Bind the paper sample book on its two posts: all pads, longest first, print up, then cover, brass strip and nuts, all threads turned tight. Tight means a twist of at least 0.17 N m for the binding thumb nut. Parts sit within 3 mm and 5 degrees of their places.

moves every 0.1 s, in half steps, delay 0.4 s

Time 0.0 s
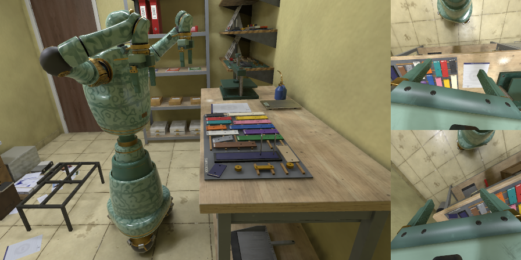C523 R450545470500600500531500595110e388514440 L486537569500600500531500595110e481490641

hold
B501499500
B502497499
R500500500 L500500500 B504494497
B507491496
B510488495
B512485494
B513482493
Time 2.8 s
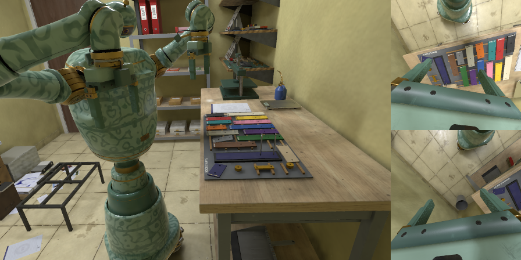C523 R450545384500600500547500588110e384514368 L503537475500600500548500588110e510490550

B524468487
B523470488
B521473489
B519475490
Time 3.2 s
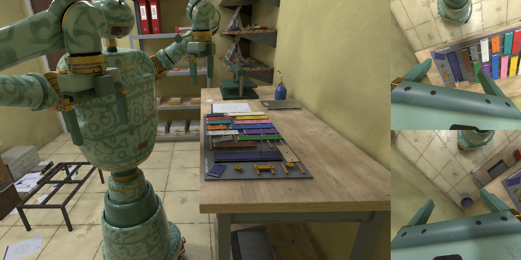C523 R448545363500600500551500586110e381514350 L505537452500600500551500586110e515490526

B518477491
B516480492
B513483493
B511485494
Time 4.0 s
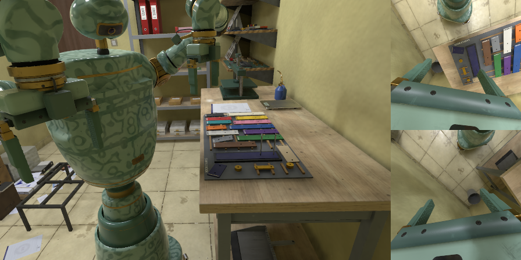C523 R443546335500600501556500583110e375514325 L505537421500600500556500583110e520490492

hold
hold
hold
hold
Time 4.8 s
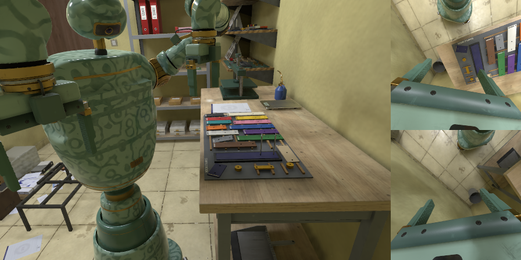C523 R442545331500600500556500583110e374514320 L505537416500600500557500582110e521490486

L565532529500482500500
L581540535500478500500
L586542539500474500500
L586544539500474500500
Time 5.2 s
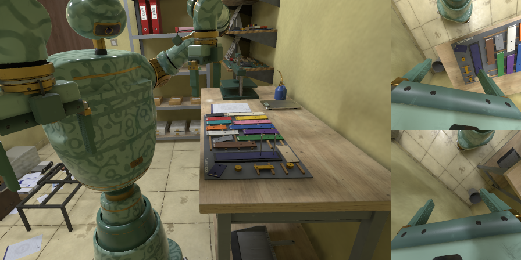C523 R442545331500600500556500583110e374514320 L508538417500600500555500584096e521491487

L586544539501474499500
L584548538501474499500
L584550538501474499500
L583552537500474500500
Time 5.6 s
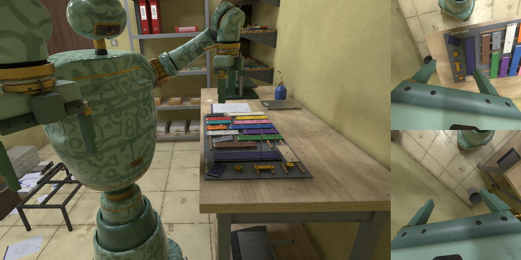C523 R442545331500600500556500583110e374514320 L524547425500600499540501592090e526497495

L581554535500474500500
L577558534500476497500
L567562530500480497500
L557562527500486497500
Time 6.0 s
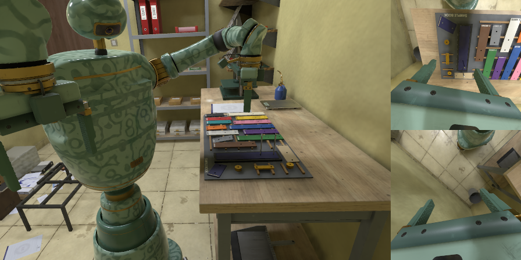C523 R442545331500600500556500583110e374514320 L543557433499600500522500598090e529505502

L542558519501492499500
L529552513
L516540506499500499500
L506528503
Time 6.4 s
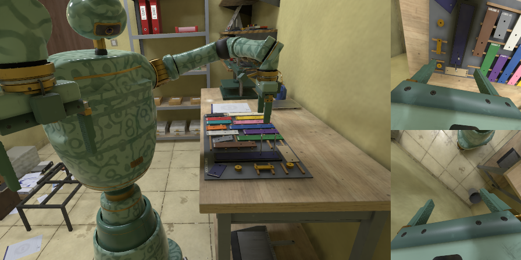C523 R442545331500600500556500583110e374514320 L558570439499600500506500600090e531514506

L501514501
hold
hold
hold
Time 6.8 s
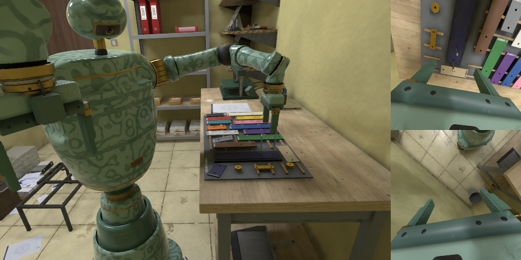C523 R442545331500600500556500583110e374514320 L564580442500600500503500600090e533520507

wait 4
L505494524500500500464
L513492552
L521494581
L528498600
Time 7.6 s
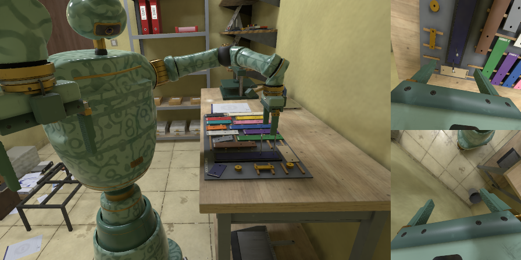C523 R442545331500600500556500583110e374514320 L564581442500600500503500600090e533521507

L531500609
L531500609
L530498610
L530500610
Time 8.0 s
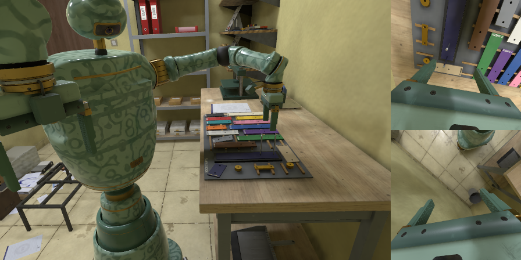C523 R442545331500600500556500583110e374514320 L566580451500600499503501600086e531522515

L531508609
L530520605
L526542596
L523564585
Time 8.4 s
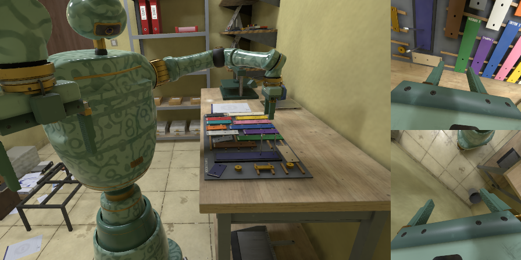C523 R442545331500600501556500583110e374514320 L573580474500600499504501600054e526525530

L521572573
L517570561
L511556545
L507538531
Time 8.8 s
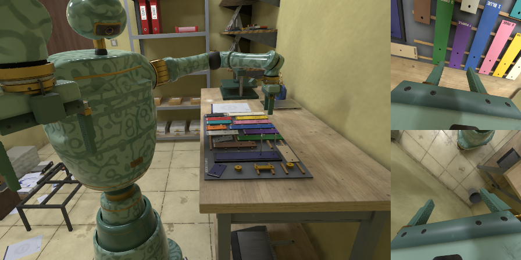C523 R442545331500600500556500583110e374514320 L579585496500600499504501600054e521530539

L504518514
hold
hold
hold
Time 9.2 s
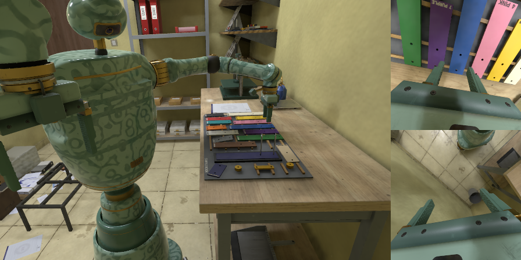C523 R442545331500600500556500583110e374514320 L583599509500600499503501600054e519534542

L500500500
hold
L500508500
L499524499
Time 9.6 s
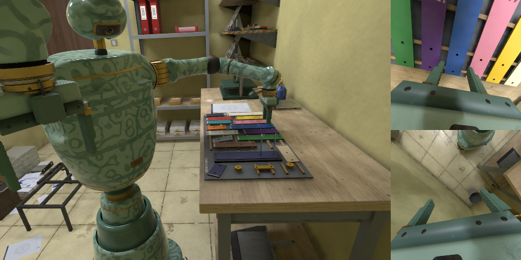C523 R442545331500600500556500583110e374514320 L583602511500600500503500600054e519535542

L499532499
L499528499
L499518501
hold
hold
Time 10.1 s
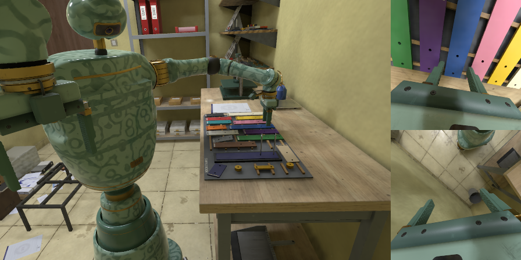C523 R442545331500600500556500583110e374514320 L583605511500600499503501600054e519535541

hold
L500498500500500500481
hold
hold
hold
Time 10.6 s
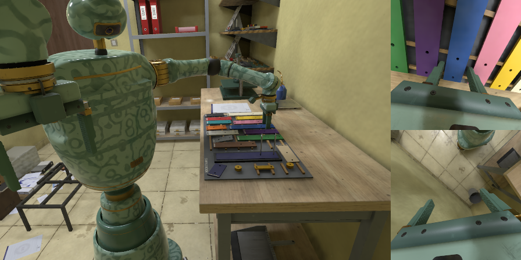C523 R442545331500600500556500583110e374514320 L583608511500600500503500600054e520536541

L499486499
L498462496
L497438492
L495422482
L490422469e507474495
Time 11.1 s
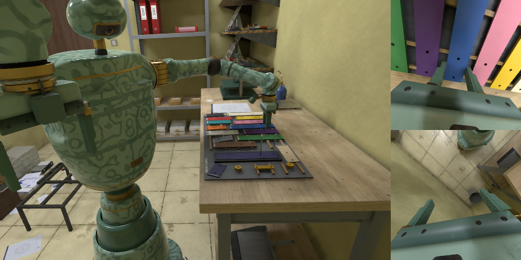C523 R442545331500600500556500583110e374514320 L584608511500600500503500600044e520536541

L488430457
L484442446
L479454433
L476464419
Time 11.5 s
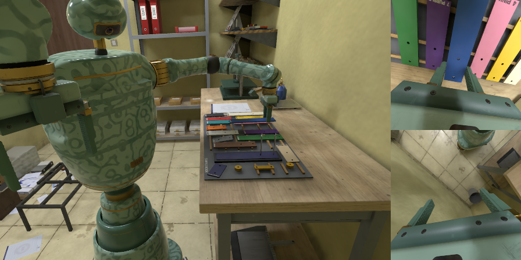C523 R442545331500600500556500583110e374514320 L583597509501600499503501600044e519534542

L473476408
L471486401
L470494395
L469498394
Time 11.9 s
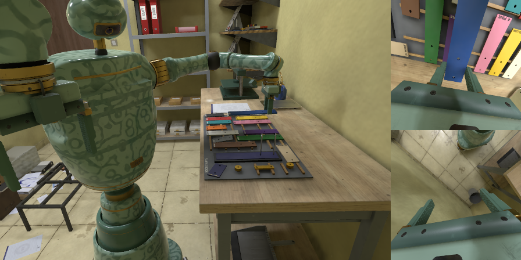C523 R442545331500600500556500583110e374514320 L580585498501600500503500600044e520529540

L467500393
L466500394
L469500397
L471502407e519486431
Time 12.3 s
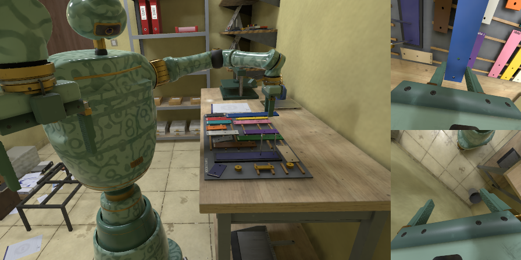C523 R442545331500600500556500583110e374514320 L574581478500600500503500600044e525526531

L476506422e514490440
L483510444e508494459
L490516467e506502473
L495514485e504508487
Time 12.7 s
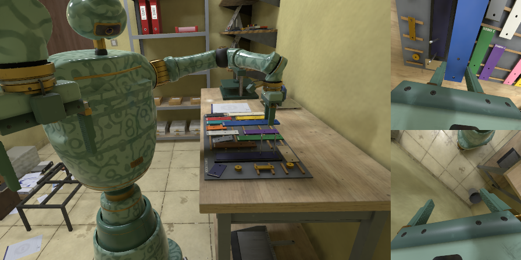C523 R442545331500600500556500583110e374514320 L568581455500600500503500600044e531524517

L497508494e503508494
hold
hold
hold
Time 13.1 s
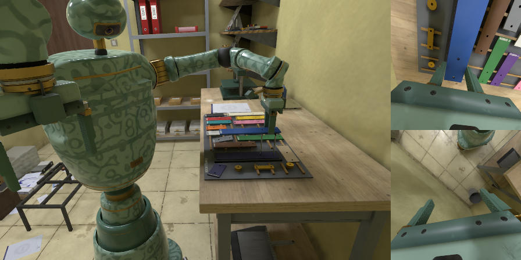C523 R442545331500600500556500583110e374514320 L564584442500600500503500600044e533523507

L499500501
L500504500
L500510500
L500510500
L499510501
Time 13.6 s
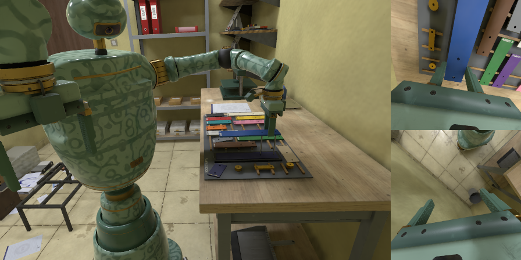C523 R442545331500600500556500583110e374514320 L564585441500600500504500600044e533524507

L499510501
L499510501
L500510500
L500508500
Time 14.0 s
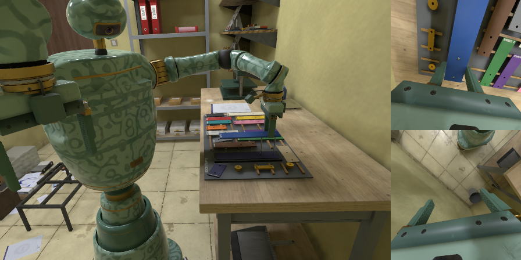C523 R442545331500600500556500583110e374514320 L564587441500600500503500600044e534524506

hold
hold
hold
L499516501
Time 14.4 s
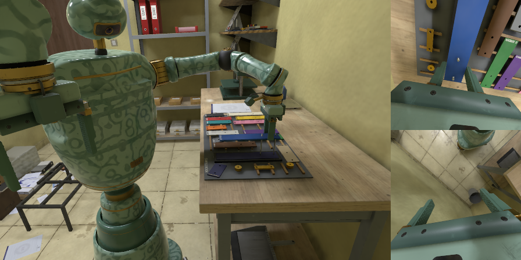C523 R442545331500600500556500583110e374514320 L564589441500600500503500600044e534526506

L499536501
L499548501
L499550501
L499548501
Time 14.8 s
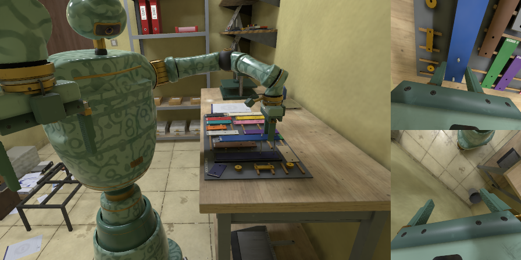C523 R442545331500600500556500583110e374514320 L564590441500600500503500600044e534526506

L499542501
L500530500
L500520500
L497510500500502500500
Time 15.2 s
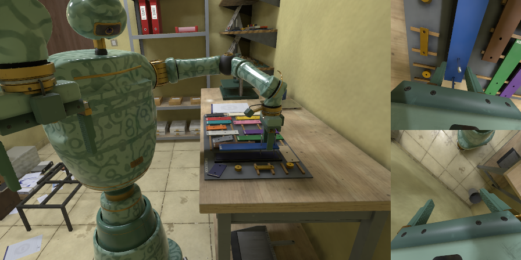C523 R442545331500600500556500583110e374514320 L564600441500600500504500600044e534530506

hold
hold
hold
L500498500500500500510
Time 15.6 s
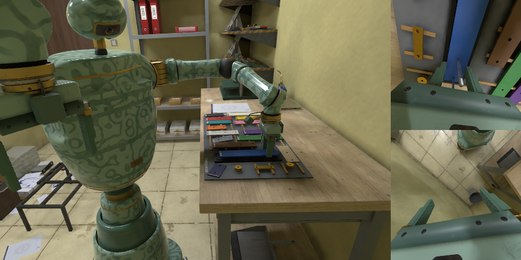C523 R442545331500600500556500583110e374514320 L564606441500600500504500600044e534534505

hold
hold
hold
L499486501
L499460501
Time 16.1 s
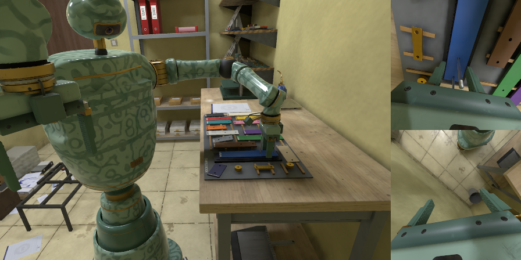C523 R442545331500600500556500583110e374514320 L564606441500600500504500600054e534534505

L500432500
L500408500
L502408513
L506424532
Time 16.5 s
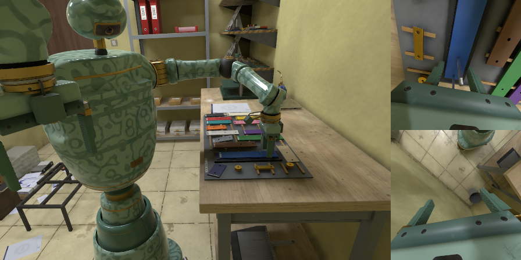C523 R442545331500600500556500583110e374514320 L564604441500600500504500600054e534534505

L512452559
L516478587
L518494605
L520498609
